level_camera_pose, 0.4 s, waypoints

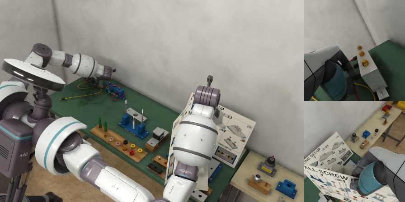R 271 863 957, -35 75 56, 86 49 -12, 0, tips 20 49 153, 29 65 153, 5 66 154. L -374 1313 1776, -20 97 17, 81 26 -52, 0, tips 16 -54 131, 28 -65 134, 9 -56 79. Base. Camera 2150, 4 63 77, 100 -6 0
R568716489465575556586549488000t500500500i500500500m500500500 L406828694480597517581526448000t500500500i500500500m500500500 B500500500

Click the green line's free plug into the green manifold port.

Rt506543477i499474486m502485492 L409828696480597516581525448000t513476485i506525483 B500500499
